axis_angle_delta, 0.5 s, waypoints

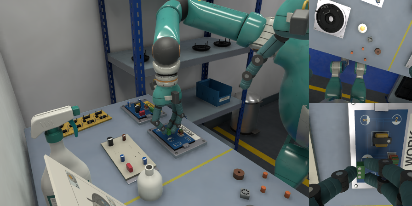R 388 -385 64, -1 0 -100, -97 22 1, 7, tips 0 -12 145, 12 13 146, -12 12 147. L 431 -84 282, 0 0 -100, 0 -100 0, 126, tips 0 75 145, 12 -74 147, -12 -74 147. Camera 828 -15 435, -65 -62 -44, -68 73 -3

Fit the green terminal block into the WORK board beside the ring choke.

right position: -5.1 4.2 -1.7; rotation: 0.30 0.60 0.74 1.8; gripper: 0.0; thumb: 0.0 0.4 -0.1; index: 0.0 -0.3 -0.1; middle: 0.0 -0.3 -0.1
left position: 0.0 0.0 0.0
